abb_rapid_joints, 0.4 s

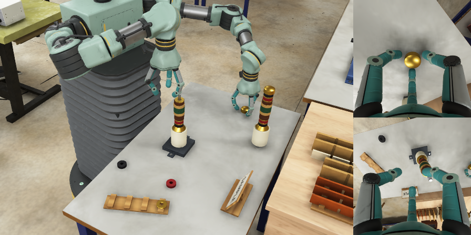R joints 107 32 -83 100 -120 129 144, 474 -141 269, 0 0 -100, 50 87 0, 51, tips 0 -34 146, 29 17 146, -29 17 146. L joints 85 39 -96 83 -122 95 95, 561 256 16, 0 0 -100, 18 98 0, 50, tips 0 33 146, 29 -17 147, -28 -16 147. Torso joints 294. Base. Camera 1112 -852 888, -51 61 -61, 76 65 1
T_ROB_R: MoveAbsJ [106.7,32.1,-82.6,99.7,-119.9,129.3,143.8], vmax, fine, tool0;
T_ROB_R: g_MoveTo 51.0;
T_ROB_R: Set_thumb [0.0,-33.6,146.1];
T_ROB_R: Set_index [29.0,16.7,146.1];
T_ROB_R: Set_middle [-28.7,17.1,145.9];
T_ROB_L: MoveAbsJ [84.5,39.3,-96.3,83.2,-122.2,95.4,95.5], vmax, fine, tool0;
T_ROB_L: g_MoveTo 49.6;
T_ROB_L: Set_thumb [0.0,32.9,146.3];
T_ROB_L: Set_index [28.6,-16.6,147.1];
T_ROB_L: Set_middle [-28.1,-16.1,146.7];
Set_torso [293.7];
Set_base [0.0,0.0,0.0];

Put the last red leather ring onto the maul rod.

T_ROB_R: MoveAbsJ [101.2,42.5,-86.1,101.4,-122.7,123.5,137.1], vmax, fine, tool0;
T_ROB_R: g_MoveTo 54.2;
T_ROB_R: Set_thumb [0.0,-34.7,146.3];
T_ROB_R: Set_index [30.1,18.0,145.7];
T_ROB_R: Set_middle [-31.0,18.1,146.7];
T_ROB_L: MoveAbsJ [84.5,39.2,-96.3,83.0,-122.1,95.4,95.4], vmax, fine, tool0;
T_ROB_L: g_MoveTo 50.2;
T_ROB_L: Set_thumb [0.0,33.0,146.3];
T_ROB_L: Set_index [28.8,-16.7,147.2];
T_ROB_L: Set_middle [-28.6,-16.3,146.7];
